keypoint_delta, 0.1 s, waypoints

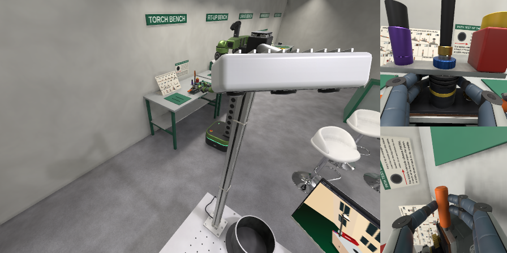R 179 1016 2536, -70 41 59, 31 91 -27, 16, tips 0 -18 145, 12 15 145, -12 16 145. L 83 966 2440, -75 1 66, 66 2 75, 39, tips 0 27 144, 12 -29 146, -12 -28 147. Base. Camera 1866, 1 59 81, 100 -1 0

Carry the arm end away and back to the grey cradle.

R500510499506515496496488504t500527488i500476488m500474486 L500507500492501490511502512t500469487i500527491m500527491 B500500500
